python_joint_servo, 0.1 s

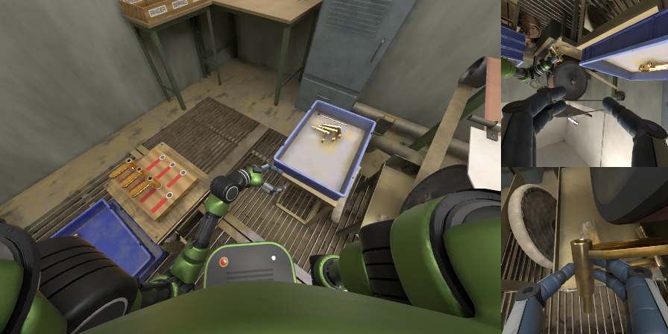R joints 97 -2 93 54 -105 27, 192 -636 464, 50 -45 -74, -66 -75 0, 20, tips 0 -20 145, 12 18 145, -12 18 146. L joints -32 -9 126 24 -47 -126, 398 -147 694, -3 -93 -38, 100 -3 -1, 51, tips 0 35 145, 12 -34 146, -12 -33 147. Torso joints 292. Base. Head -4 58. Camera 100 -7 1284, 53 -4 -85, -7 -100 0
right.servo_j([1.700, -0.030, 1.629, 0.949, -1.830, 0.463])
right.gripper.move(0.020)
right.move_thumb(0.000, -0.020, 0.145)
right.move_index(0.012, 0.018, 0.145)
right.move_middle(-0.012, 0.018, 0.146)
left.servo_j([-0.555, -0.163, 2.202, 0.411, -0.821, -2.203])
left.gripper.move(0.051)
left.move_thumb(0.000, 0.035, 0.145)
left.move_index(0.012, -0.034, 0.146)
left.move_middle(-0.012, -0.033, 0.147)
torso.move(0.292)
base.move(0.000, 0.000, 0.000)
head.move(-0.070, 1.012)

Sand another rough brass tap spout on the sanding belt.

right.servo_j([1.631, -0.170, 1.749, 0.917, -1.763, 0.443])
right.gripper.move(0.005)
right.move_thumb(0.000, -0.004, 0.140)
right.move_index(0.012, 0.000, 0.137)
right.move_middle(-0.012, 0.005, 0.141)
left.servo_j([-0.574, -0.148, 2.226, 0.285, -0.842, -2.199])
left.move_index(0.012, -0.033, 0.146)
left.move_middle(-0.012, -0.034, 0.147)
head.move(-0.071, 1.012)
